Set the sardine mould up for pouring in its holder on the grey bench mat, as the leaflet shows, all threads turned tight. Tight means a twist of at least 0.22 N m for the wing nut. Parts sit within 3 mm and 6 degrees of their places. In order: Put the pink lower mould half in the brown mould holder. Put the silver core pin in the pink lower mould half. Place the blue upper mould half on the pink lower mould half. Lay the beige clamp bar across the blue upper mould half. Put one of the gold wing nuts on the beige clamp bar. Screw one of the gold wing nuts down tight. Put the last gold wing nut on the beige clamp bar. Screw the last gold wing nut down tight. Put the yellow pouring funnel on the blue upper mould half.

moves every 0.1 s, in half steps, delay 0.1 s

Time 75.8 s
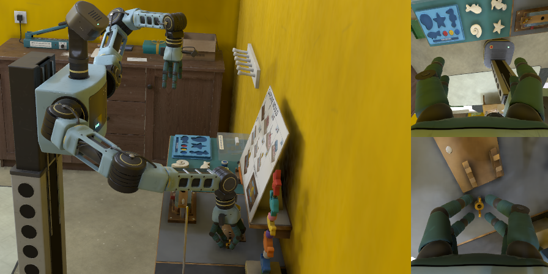C524 R532750613514599501593487466020t518481631i519518630m481518630r481482631e455678585 L476663747500600500489500401112t519566631i519434631m481434631r481566631e419622796

hold
Rt500505500i500496500m500496500r500505500
Rr500505500
Rt500505500i500496500m500496500r500505500
Rt500505500i500496500m500496500r500505500
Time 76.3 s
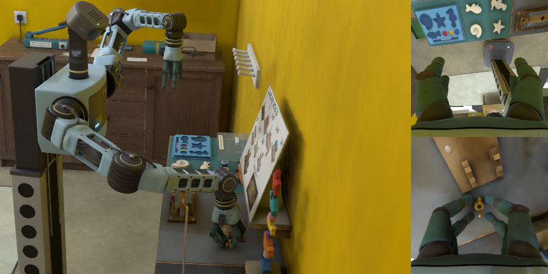C524 R532750613514599501593487466018t518483631i519518631m481518631r481483631e455679585 L476663747500600500489500401112t519566631i519434631m481434631r481566631e419622796

Rt500505500i500496500m500496500r500505500
Rt500505500i500496500m500496500r500505500
Rt500505500i500496500m500496500r500505500
R498500501t500505500i500496500m500496500r500505500
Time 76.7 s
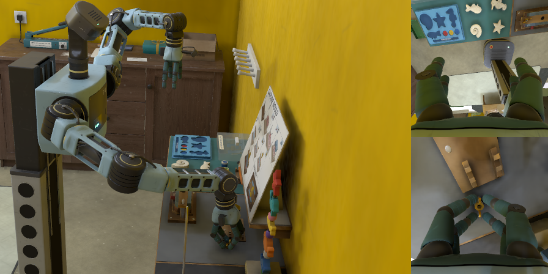C524 R532750613514599501593487466006t518490631i519512631m481512631r481489631e455679585 L476663747500600500489500401112t519566631i519434631m481434631r481566631e419622796

Rt500504500i500496500m500496500r500505500
Rt500501500i500499500m500499500r500501500
Rt500511494i500483492m500484492r500516492
Rt500521487i500469480m500470481r500530480
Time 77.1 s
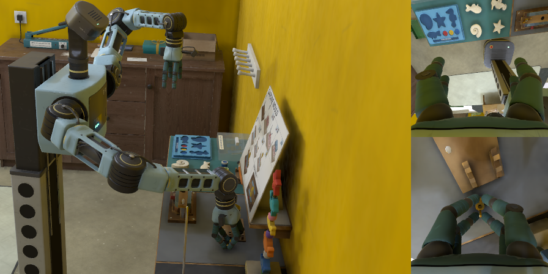C524 R532750613514599501593487466001t518493632i519511632m481510631r481492632e455679585 L476663747500600500489500401112t519566631i519434631m481434631r481566631e419622796

R497496499t500527481i500461469m500462470r500537469
R494474499t500525482i500462470m500463471r500536470
R490446499500498500500r500535471
R482414502500496500500t500524484
